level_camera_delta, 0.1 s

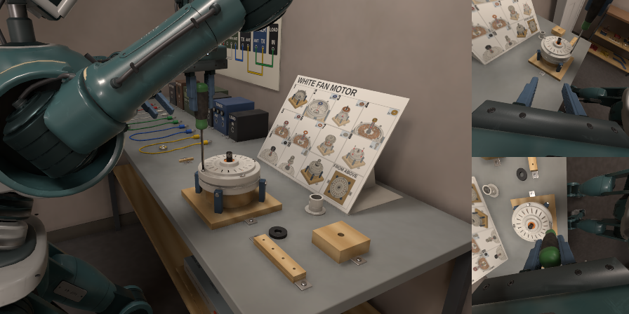R -76 173 767, 0 100 0, -82 1 -57, 29. L -207 242 977, 65 55 -52, -62 -1 -78, 48. Base. Camera 436, 0 36 93, 100 0 0

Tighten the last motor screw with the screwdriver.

R499501499500560500473 L500500500 B500500500
